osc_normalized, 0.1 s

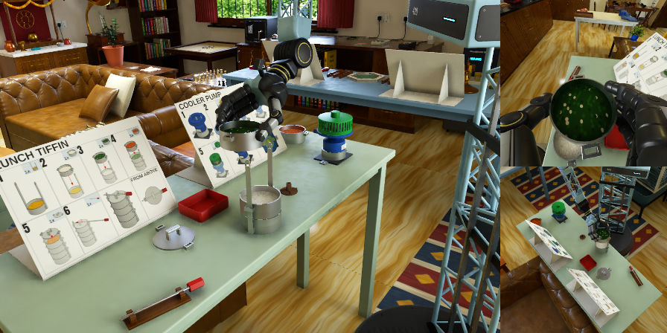R 585 -10 283, 50 69 -52, 82 -57 2, 104, tips 0 -64 176, 30 45 178, 0 63 178, -30 62 178. Base. Camera 503 989 627, 6 -91 -41, -100 -5 -4

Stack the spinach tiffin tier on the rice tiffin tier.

[-0.073, -0.010, -0.017, -0.005, -0.006, -0.001, -0.17, 0.000, 0.000, 0.000, 0.000, 0.000, 0.000, 0.000, 0.000, 0.000, 0.000, 0.000, 0.000, 0.000, 0.000, 0.000]
